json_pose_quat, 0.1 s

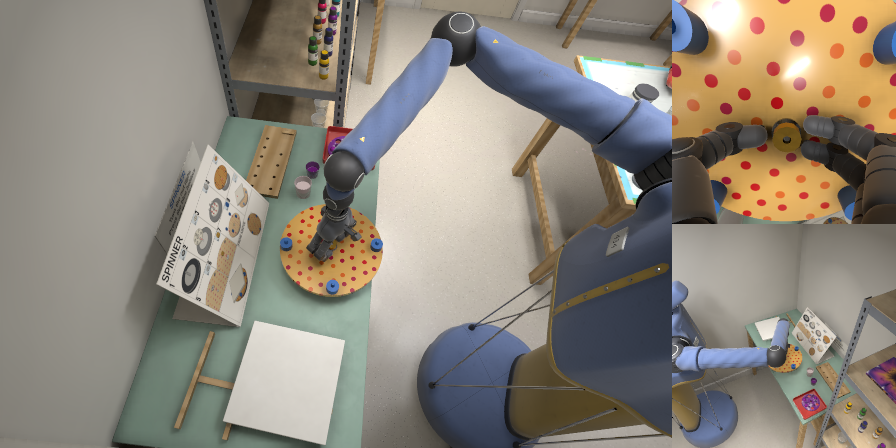R 756 7 63, 0 0 -100, 39 92 0, 37, tips 0 -29 158, 15 29 160, -15 30 160. Base. Camera 599 550 1114, 14 -50 -85, -93 -37 6
{"arm": {"position": [0.756, 0.007, 0.063], "rotation": [0.001, 0.200, 0.980, 0.000], "gripper": 0.037, "thumb": [0.000, -0.029, 0.158], "index": [0.015, 0.029, 0.160], "middle": [-0.015, 0.030, 0.160]}, "base": [0.000, 0.000, 0.000]}

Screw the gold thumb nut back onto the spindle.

{"arm": {"position": [0.756, 0.007, 0.064], "rotation": [0.000, -0.016, 1.000, 0.001], "gripper": 0.036, "thumb": [0.000, -0.030, 0.158], "middle": [-0.015, 0.029, 0.160]}}
